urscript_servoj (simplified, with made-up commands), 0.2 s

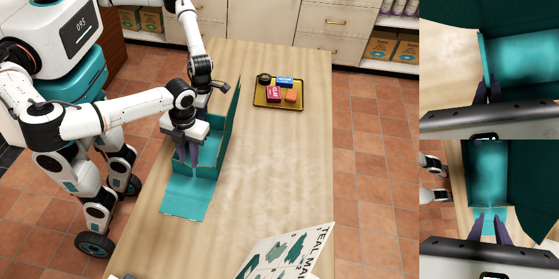R joints 99 41 -105 89 -83 80 -31, 520 -220 116, 2 3 -100, 97 -22 2, 29. L joints 90 11 -109 75 -85 71 61, 504 34 18, 0 0 -100, -4 -100 0, 9. Torso joints 396. Base. Camera 718 -825 889, -15 66 -73, 98 21 -1
right: servoj([1.7349, 0.7118, -1.8276, 1.5476, -1.4410, 1.3897, -0.5363])
right: rq_move(198)
left: servoj([1.5627, 0.1861, -1.9047, 1.3058, -1.4912, 1.2432, 1.0643])
left: rq_move(237)
set_torso([0.396])
set_base([0.000, 0.000, 0.0000])

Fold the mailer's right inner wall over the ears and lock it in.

right: servoj([1.7808, 0.8393, -1.8761, 1.5875, -1.4252, 1.3959, -0.2122])
right: rq_move(255)
left: servoj([1.5686, 0.1851, -1.9012, 1.3071, -1.4869, 1.2486, 1.0651])
left: rq_move(246)
set_torso([0.392])
set_base([0.000, 0.000, 0.0001])
